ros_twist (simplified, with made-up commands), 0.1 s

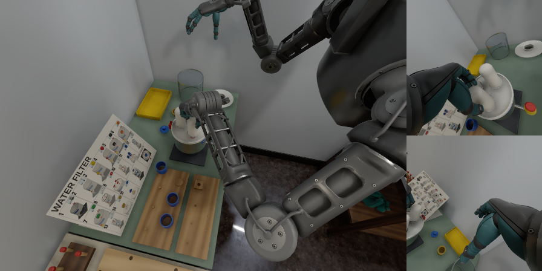R 509 -244 1254, 24 9 -97, 91 33 25, 96, tips 15 -12 123, 21 106 124, 4 106 125, -13 107 122. L 486 58 1057, -1 0 -100, -72 70 1, 51, tips 15 -14 124, 24 -80 125, 6 -80 125, -10 -40 66. Base. Camera 374 519 1638, 8 -56 -82, -98 -19 3

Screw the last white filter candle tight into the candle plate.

right_twist: {linear: {x: 0.000, y: 0.000, z: 0.000}, angular: {x: 0.00, y: 0.00, z: 0.00}}
right_gripper: {position: 0.096}
right_thumb: {thumb_x: 0.000, thumb_y: 0.000, thumb_z: 0.000}
right_index: {index_x: 0.000, index_y: 0.000, index_z: 0.000}
right_middle: {middle_x: 0.000, middle_y: 0.000, middle_z: 0.000}
right_ring: {ring_x: 0.000, ring_y: 0.000, ring_z: 0.000}
left_twist: {linear: {x: 0.000, y: 0.000, z: 0.000}, angular: {x: 0.04, y: -0.01, z: 1.95}}
left_gripper: {position: 0.049}
left_thumb: {thumb_x: -0.001, thumb_y: -0.024, thumb_z: -0.001}
left_index: {index_x: 0.000, index_y: 0.029, index_z: 0.000}
left_middle: {middle_x: 0.000, middle_y: 0.025, middle_z: 0.000}
left_ring: {ring_x: 0.000, ring_y: 0.000, ring_z: 0.000}
cmd_vel: {linear: {x: 0.000, y: 0.000}, angular: {z: 0.00}}
